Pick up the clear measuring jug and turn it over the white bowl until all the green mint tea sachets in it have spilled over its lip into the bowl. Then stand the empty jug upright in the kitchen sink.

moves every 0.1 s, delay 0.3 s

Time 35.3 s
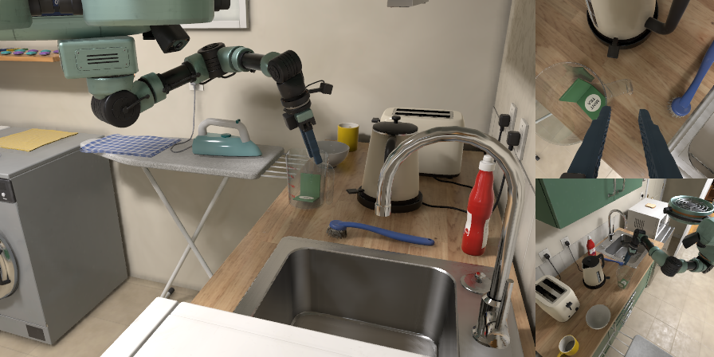C522 R530594518529595513519508402035e463538568

R503499533498516509500
R504500536499516509500
R505502540499515509500
R506504542499515509500
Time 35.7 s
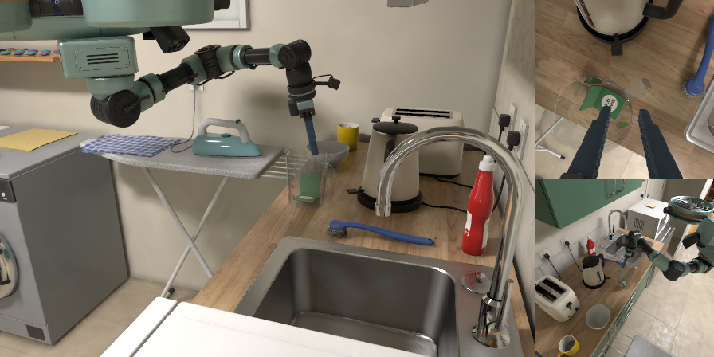C522 R530592529517598505495506400035e460540572

R506504542499514508500
R506504539499511506500
R505503530500506503500
R502502514
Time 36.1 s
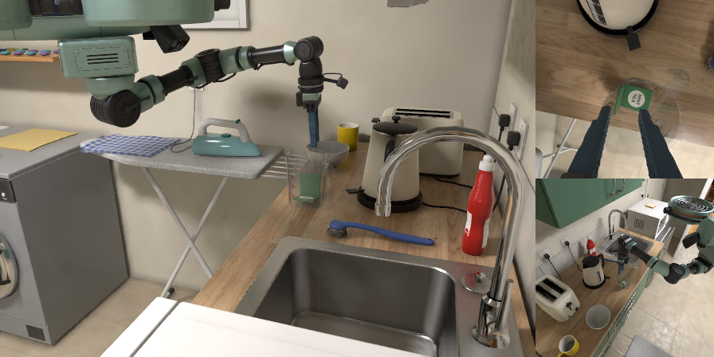C522 R533593547504600501471502404035e461543572

R501500503501501500500
hold
hold
R500500500500500500540
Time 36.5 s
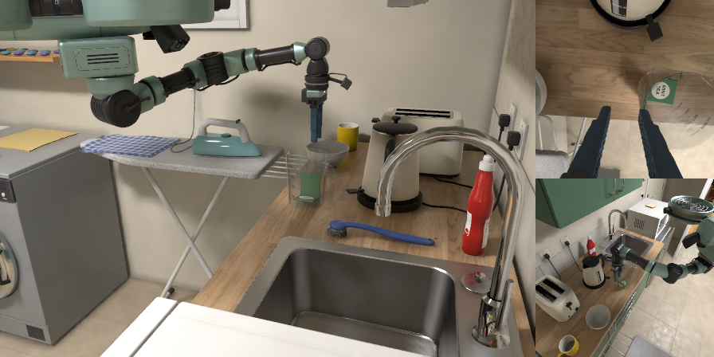C522 R534594557500600500464500407035e462544571

R500500500500500500540
R500500499500500500540
R500500499500500500530
hold
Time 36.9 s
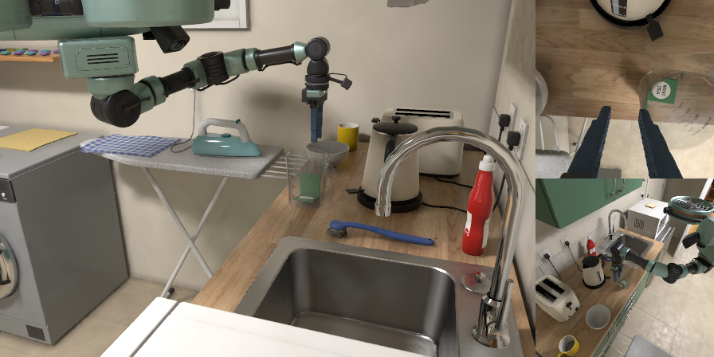C522 R534594557500600500463500407043e462544571

hold
hold
hold
R500512501
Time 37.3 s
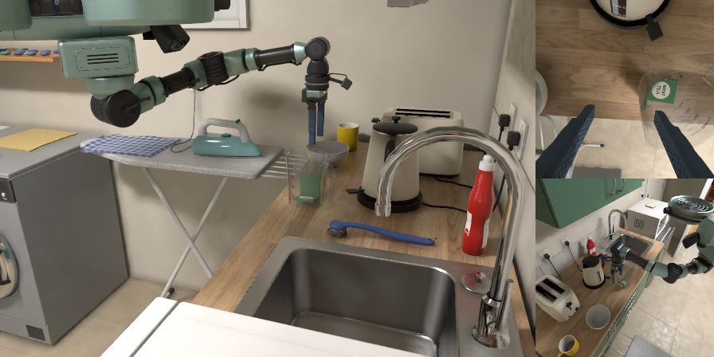C522 R534594557500600500463500407080e462544571

R500533501
R500547502
R501548503
R500537502
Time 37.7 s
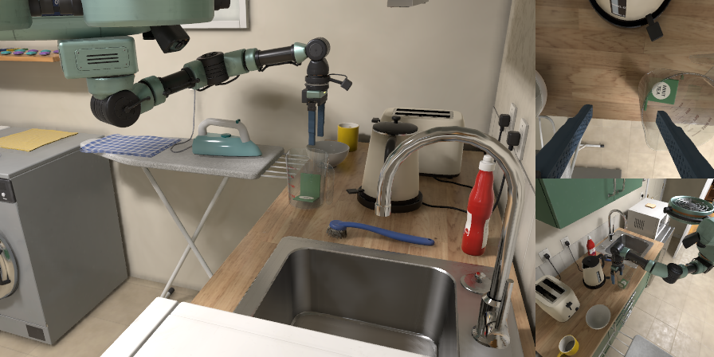C522 R534598557500600500463500407080e461547572

R500521500
R499509498
R498503495
R497504491
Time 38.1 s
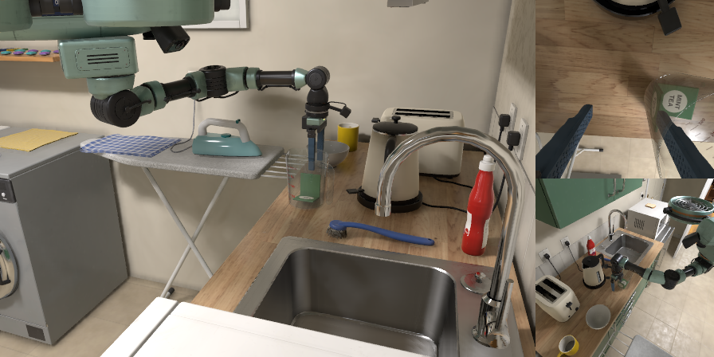C522 R534616558499600500464500407080e461555574

R495504488
R494505485
R494507483
R494509484
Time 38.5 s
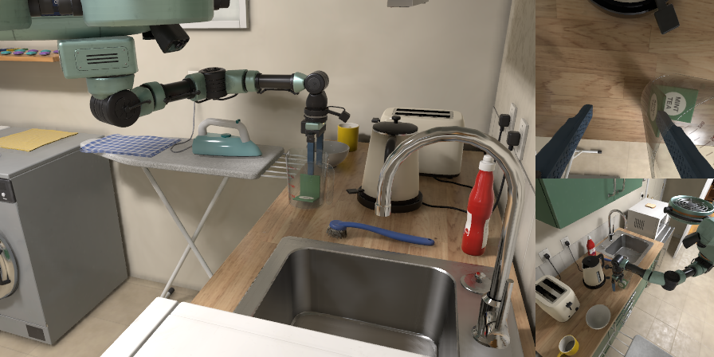C522 R533617555500600499463499407080e461555575

R494511485
R495512486
R496513488
R497511491
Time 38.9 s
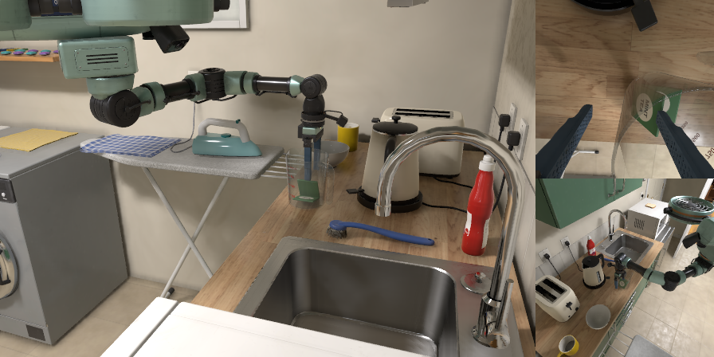C522 R531619547500600499463499407080e460556575

R498510495
R499507498
hold
R500491501
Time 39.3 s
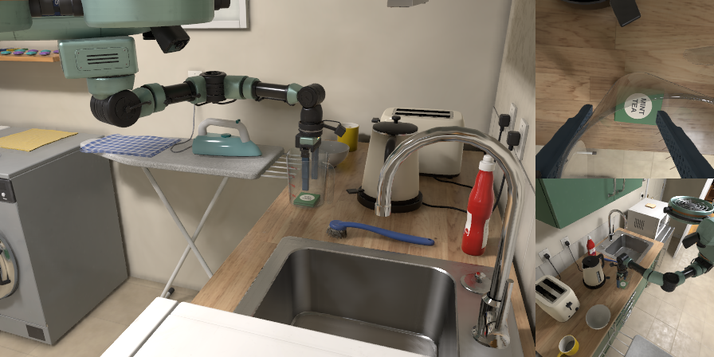C522 R529624543500600500463500407080e461558575

R501473503
R501457504
R502449504
R502449504
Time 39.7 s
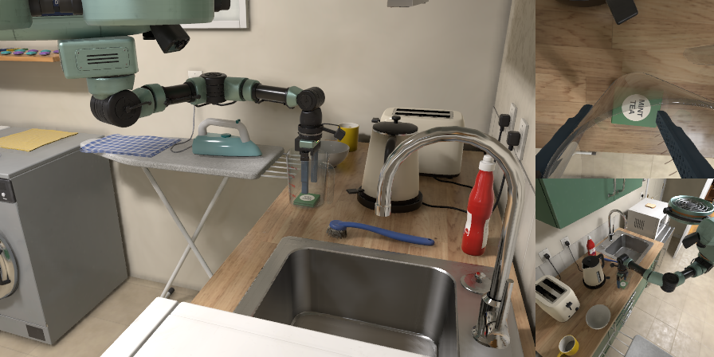C522 R529622543500600500463500407080e461556575

R501452503500500500500
R500465501
R500484500
hold
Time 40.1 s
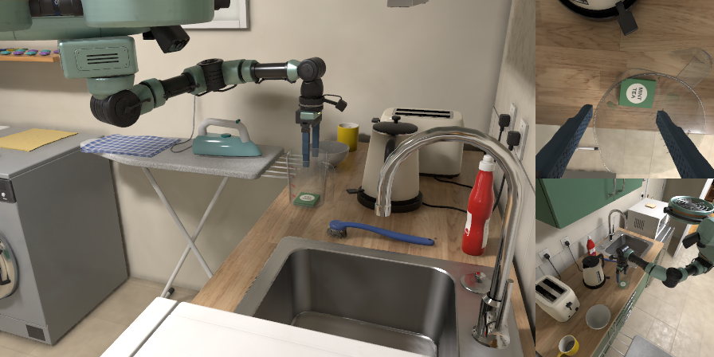C522 R530601545500600500463500407080e460545573

hold
hold
hold
R499499486500495497460
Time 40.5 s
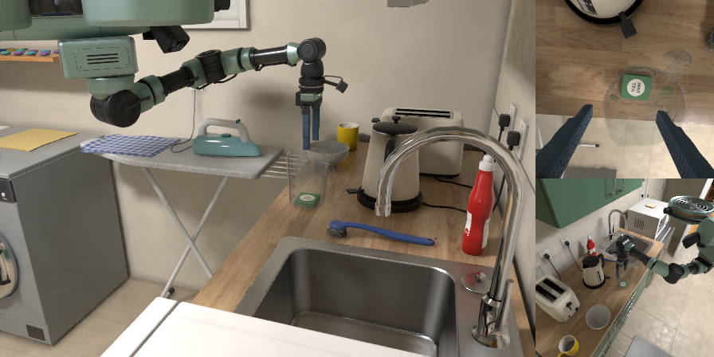C522 R530594545500600500464500407080e460543572

R499496472501490494460
R499495467502487493461e501497497
R500496468502485492500
R501497471501483491500
